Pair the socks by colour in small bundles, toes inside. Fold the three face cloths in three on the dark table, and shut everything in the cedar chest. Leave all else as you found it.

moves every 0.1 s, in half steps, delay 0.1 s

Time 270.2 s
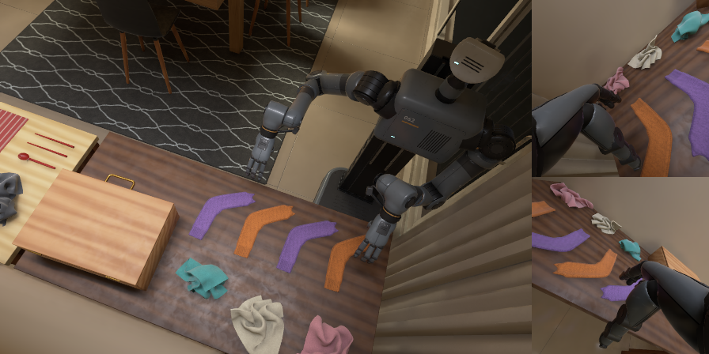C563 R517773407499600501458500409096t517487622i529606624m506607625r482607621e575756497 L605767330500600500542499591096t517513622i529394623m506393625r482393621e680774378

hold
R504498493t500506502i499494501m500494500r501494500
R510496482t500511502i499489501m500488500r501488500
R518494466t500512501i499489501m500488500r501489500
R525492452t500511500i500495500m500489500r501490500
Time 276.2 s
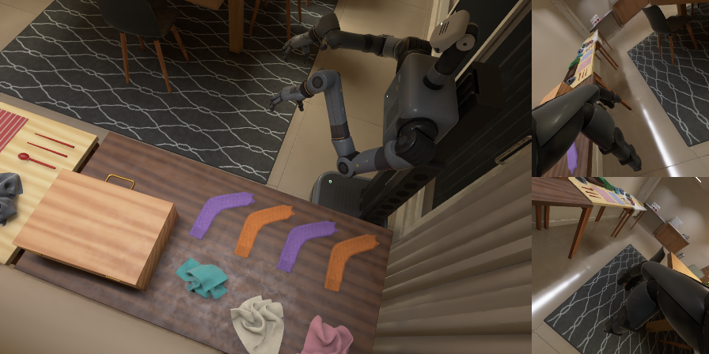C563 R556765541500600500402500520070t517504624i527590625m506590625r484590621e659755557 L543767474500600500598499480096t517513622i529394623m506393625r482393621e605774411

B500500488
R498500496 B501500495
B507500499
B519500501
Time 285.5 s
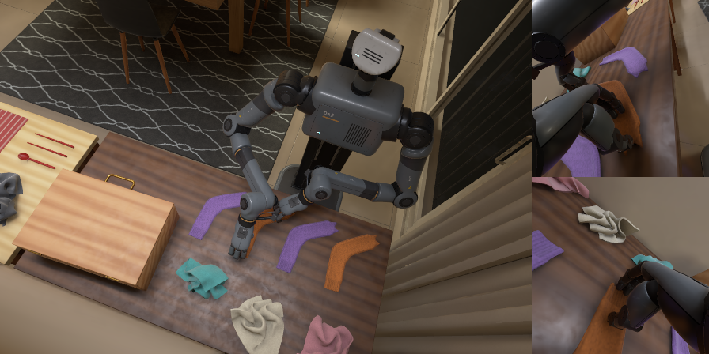C563 R501808335500600500464500407044t517517623i526577625m506577624r485577621e491768445 L542809372500600500595500532044t517483623i526424625m506423624r485422621e653777381

hold
Ri500499500r500499500 L500502500r500501500
R501504503t500505500i500498500m500499500r500495500 L497504501t500496500i500502500m500501500r500505500
R501504506t501516498i499492499m500496499r501494500 L496506499t501484498i499509499m500504499r501506500
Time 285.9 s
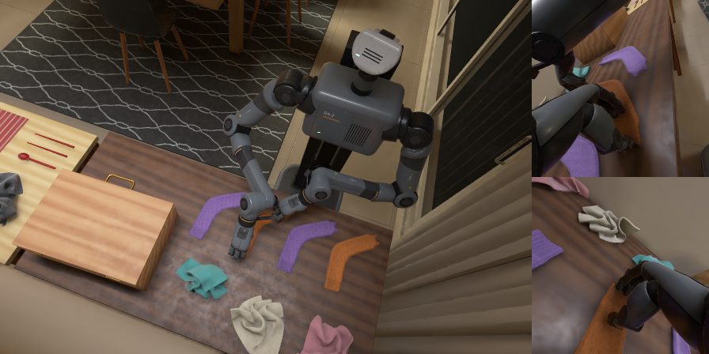C563 R501808335500600500464500407043t517517623i526576625m506577624r485576621e491768446 L542809372500600500595500532043t517483623i526424625m506423624r485424621e653777381

R502504508t502527493i499485497m500492498 L494506498t502472493i499515497m500508498
R502504508t503530491i499482496m500490498r500496500 L494506498t503470491i499518496m500510498r500504500
R501502506t502522492i499485496m500490498r500495500 L495504497t502478492i499515496m500510498r501506500
R504500505i499490498m500492499r501494500 L495502497t501488496i499510497m500508499r501507500
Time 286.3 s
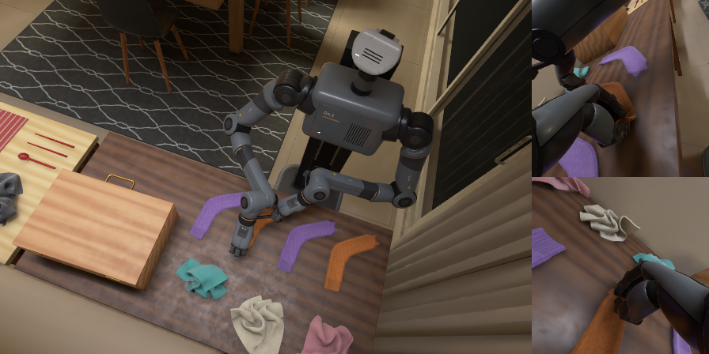C563 R502809336500600500464500407000t519547616i525560621m506566622r485569621e491768447 L541809371500600500595500532002t519455617i525439622m506434622r485431621e652777380

R504500505t501506498i499492498m500493499r501494500 L495502497i499510498m500506500r501507500
R503500507t501506499i499491498m500494500r501494500 L494502498t501490496i499511497m500505500r500506500
R501500506t501507498i499491497m500495500r500495500 L494502498t501488496i499513497m500505500r500505500
R501502506t501507498i499491498m500496500r500495500 L494502498t502487495i499513496m500505499r500504500
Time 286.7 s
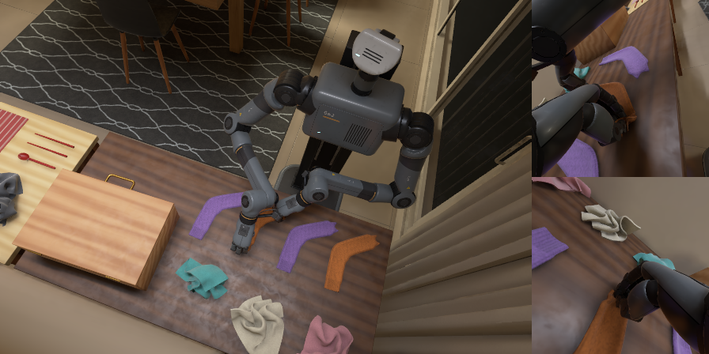C563 R502809338500600500465500407000t518550616i524556622m506558622r486561621e491768448 L540809371500600500595500532000t518455618i525440623m506440622r486439621e651777380

R501502506t502509496i499489496m500495499r500495500 L492502497t502485494i499514496m500505499r500504500
R503500507t503510496i499488496m500495499 L492504497t502484493i499515495m500506499r500504500
R503502507t503511495i499487495m500495499r500497500e495496504 L494504498t502483492i499516494m500506498
R502502504t503512495i499486495m500495499r500497500 L495504497t503482492i499517494m500506498r500503500
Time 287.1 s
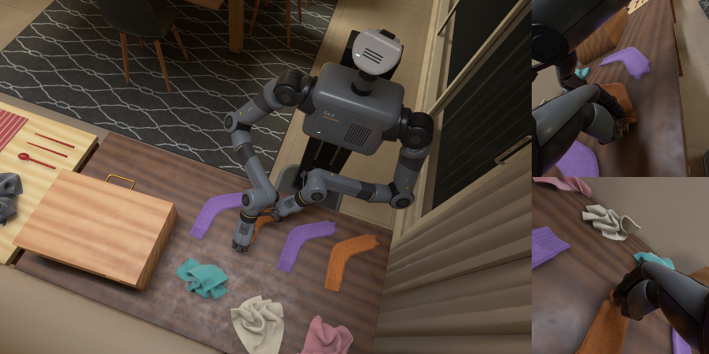C563 R503809339500600500464500407000t517551617i524556623m506556623r487557621e491768449 L538809370500600500595500532000t518455619i525441624m506442623r487443621e649777380

R501502503m500494498 Lm500507497
Rt503513494i499485494r500498500 Lt503481491
Rt503514493m500493497r500498500 L498506499i499518493r500502500
Ri499484493 Lt503480490m500507497
hold
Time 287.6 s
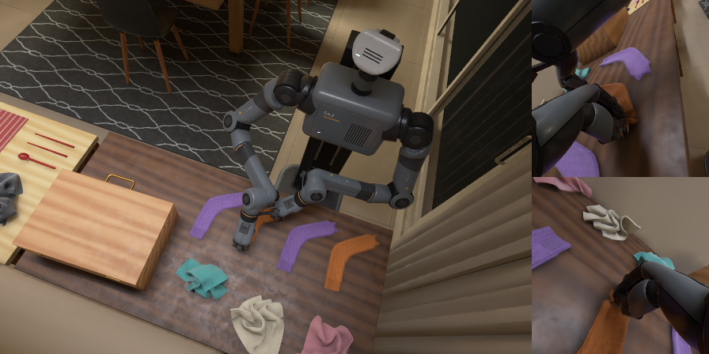C563 R503809340500600500464500407000t517551618i524556624m506556623r487554621e491768450 L538809370499600500595500532000t518455620i525442624m506443623r487446621e649777379

hold
Lm500507497
Lt503479490
Le504490476
L500506500i499518492r500501500e507470440
L500506500m500508497e504454418
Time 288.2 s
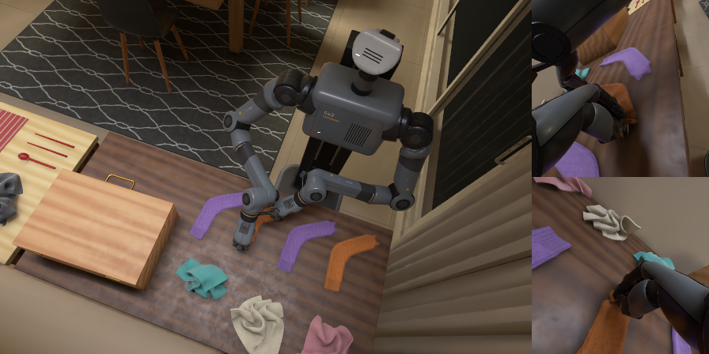C563 R503809340500600500464500407000t517551618i524556624m506556623r487553621e491768450 L538809370499600500595501532000t517455620i525442625m506443623r487447621e649776377

Le499444415
Li498519492e494440419
Le489436423
L502506501t503478489e485432429
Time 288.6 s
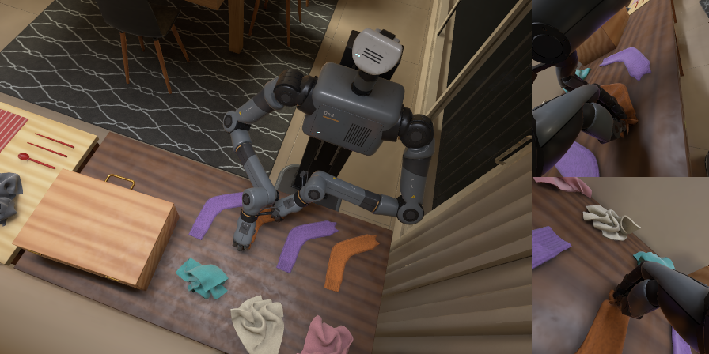C563 R503809340500600500464500407000t517551618i524556624m506556623r487553621e491768450 L538809370499600499595501532000t517455620i524442625m506443624r487448621e649762356

L502508501e479428435
Lm500508496e474426442
Le470426448
L502508501e466424453
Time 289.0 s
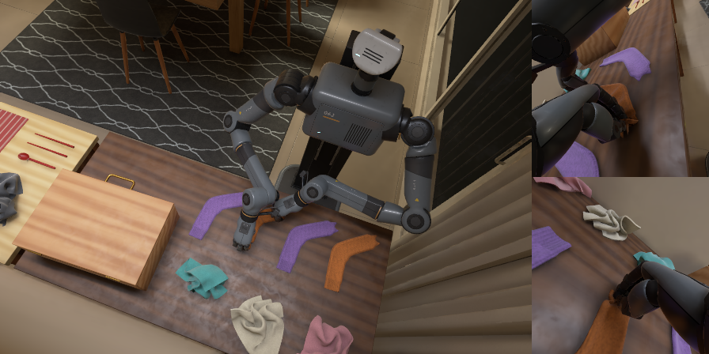C563 R503809340500600500464500407000t517551618i524556624m506556623r487553621e491768450 L537809370499600499595501533000t517455620i525442625m506443624r487448621e644746343

Le462424460
Le457424466
Le455426474
L503510502502502497500e450424481
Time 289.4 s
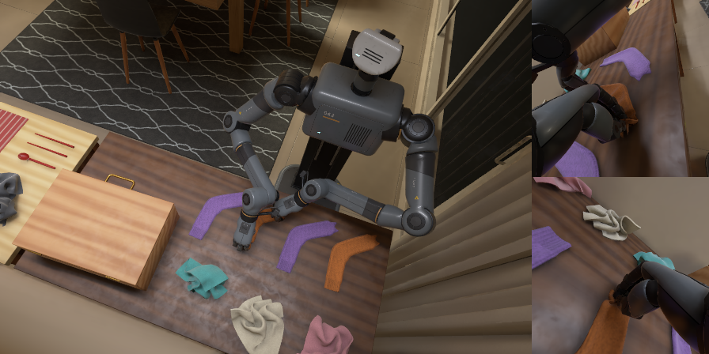C563 R503809340500600500464500407000t517551618i524556624m506556623r487553621e491768450 L537808370499600499594502533000t517455620i525442625m506443624r487448621e638734337

Re491492499 Le456434487
Rt504514493r500499500e466470494
R500502500500502500500e445450489
Rm500495498e441440484
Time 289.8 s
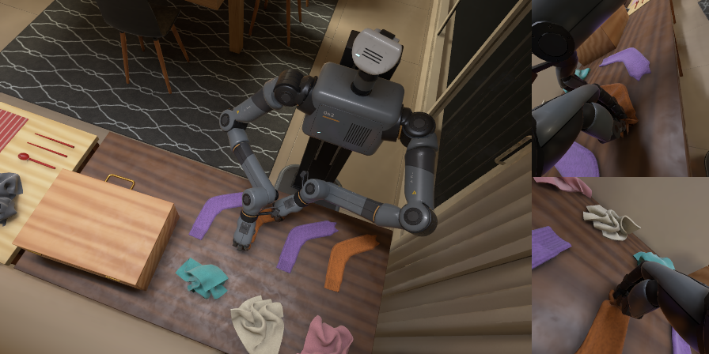C563 R503809340500600500464500407000t516551618i524556624m506554622r487552621e484762448 L537808370499600499595501532000t517455620i525442625m506443624r487448621e630721334

R498502499e446438483
R497502501e453438480
Rt504515492e457438478
Re464438475
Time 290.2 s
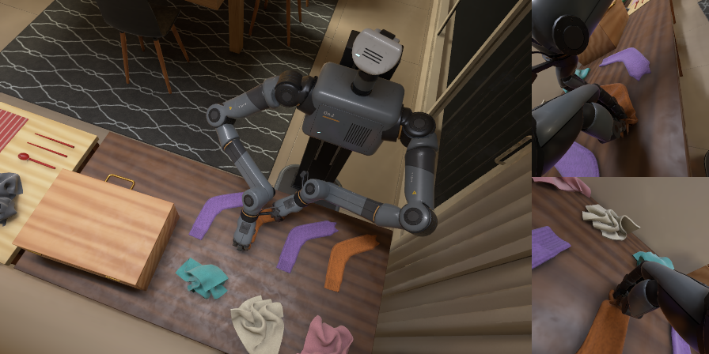C563 R503809340500600500464500407000t516551618i524556624m506554623r487552621e476752445 L537808370499600500595501532000t517455620i525442625m506443624r487448621e630721334

R496500499e471442475 L503508502
R497490501e481458485 L503498502
R500478500 L504482501
R504460498m500494497 L504462501r500501500
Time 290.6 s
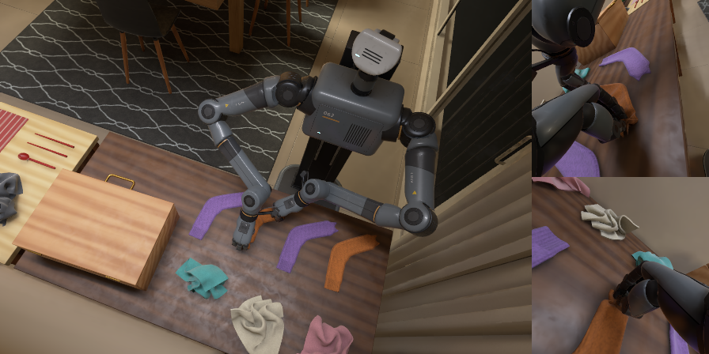C563 R503807340500600500464500407000t517552618i524556624m506554623r487552621e469740441 L538807370500600500595500532000t517455620i525442625m506443624r487448621e630720334

R508448496i499484493 L507446500e507454493
R517444492 L516442494e516448494
R528446487t500491506i500498501m500498502r500496500 L527444489e531448494
R544448481 L544448484e553448497
